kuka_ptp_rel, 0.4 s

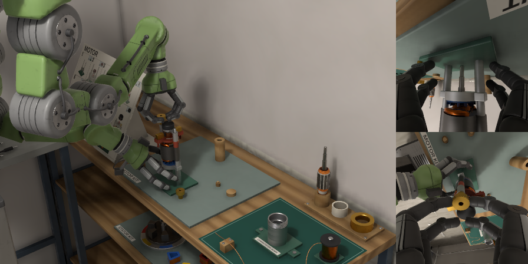R joints -28 -17 77 51 102 160 148, 434 -42 203, -4 -15 -99, 97 -25 0, 22, tips 19 -20 131, 18 18 131, -18 12 128, -18 -11 128. L joints -41 -15 -4 106 154 48 96, 429 -51 42, 66 -36 -66, 48 88 0, 92, tips 19 54 146, 18 -54 147, -18 -54 147, -18 54 147. Torso joints 800. Base. Camera -329 -1300 927, 51 73 -46, 81 -59 -5

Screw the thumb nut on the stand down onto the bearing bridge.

R: GRIP(32.5)
R: SET_thumb({thumb_x 0.0, thumb_y -3.3, thumb_z 0.1})
R: SET_index({index_x 0.0, index_y 5.8, index_z 0.2})
R: SET_middle({middle_x 0.0, middle_y 9.8, middle_z 2.2})
R: SET_ring({ring_x 0.0, ring_y -9.9, ring_z 2.0})
L: GRIP(110.4)
L: SET_thumb({thumb_x 0.5, thumb_y 1.0, thumb_z -0.2})
